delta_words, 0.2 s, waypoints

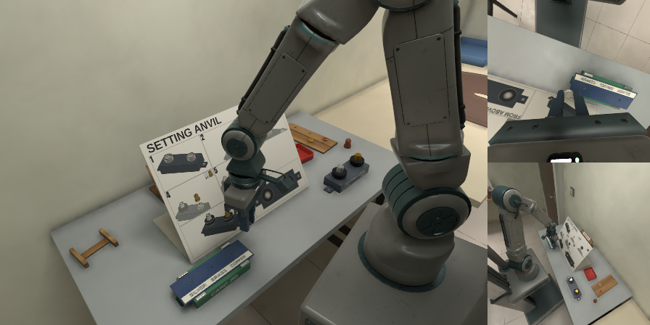R -6 544 521, 0 100 0, -43 0 -90, 18. Base. Camera 647, -1 59 81, 100 2 0

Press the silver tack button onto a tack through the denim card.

R left 78 down 17 near 64 tipaway 0 close 18 B499500500
